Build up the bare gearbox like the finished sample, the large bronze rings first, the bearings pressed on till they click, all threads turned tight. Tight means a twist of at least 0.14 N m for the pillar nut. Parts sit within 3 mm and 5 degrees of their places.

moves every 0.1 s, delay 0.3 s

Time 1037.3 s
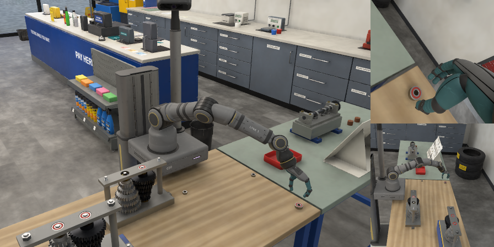C524 R615709549500600500576500435046t513510605i520568605m505569605e520635585

hold
hold
hold
hold
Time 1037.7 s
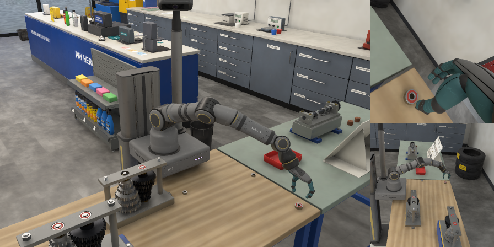C524 R616708548500600500576500435046t513510605i520568605m505569605e522635582

R499503500
R500508500
R500516500
R500521500
R500525500
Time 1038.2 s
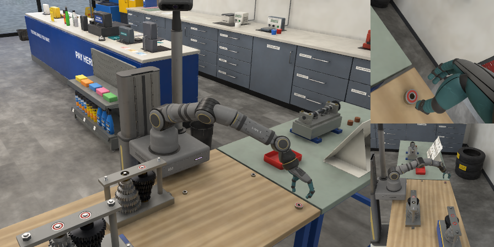C524 R616709548500600500576500435046t513510605i520568605m505569605e522635582

R500524500
R499521499
R499516500500500500500
R499512499
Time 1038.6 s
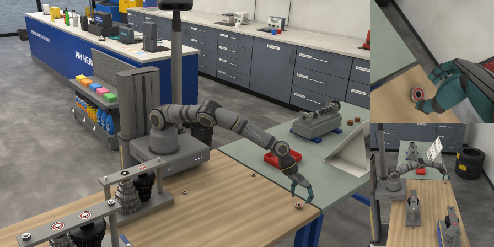C524 R616716548500600500576500435046t513510605i520568605m505569605e524638583

R499507499
hold
R499501500
hold
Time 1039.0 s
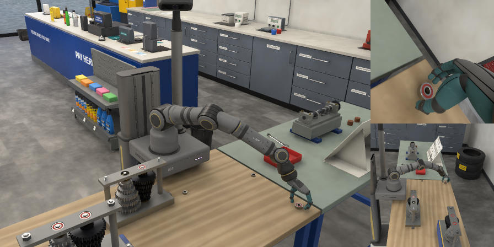C524 R616723548500600500576500435046t513510605i520568605m505569605e526642583

Rt500503500i500497500m500498500
Rt500506500i500495500m500496500
Rm500496500
Rt500505500i500495500m500495500
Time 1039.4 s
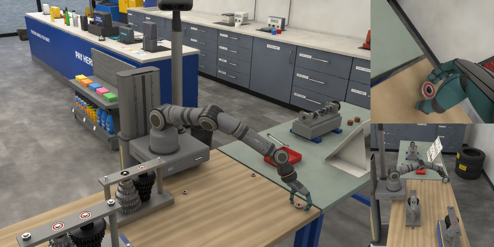C524 R616724548500600500576500435046t513510605i520568605m505569605e526643583

Rt500504500i500496500m500496500
Rt500504500i500496500m500496500
Rt500504500i500496500m500496500
Rt500504500i500496501m500496501
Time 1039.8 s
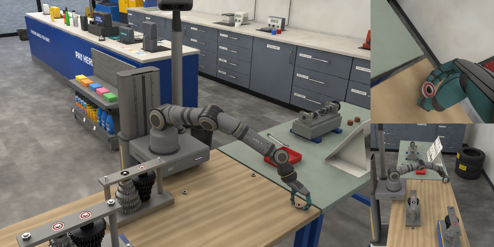C524 R616724548500600500576500435035t513516605i520563605m505564605e526643583

Rt500504500m500496501
Rt500501500i500501500m501500500
Rt500505499i500499499m500498499
Rt500509498i499497499m500497498
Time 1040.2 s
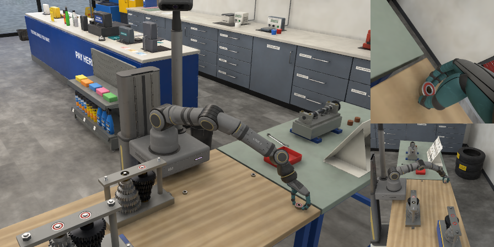C524 R616724548500600500576500435028t513519605i520559606m505560606e526643583

Rt501511497i499495499m499495498
R500497500
R499494499t501511498i500494499m500494499
R493488499500501500500
R485483498
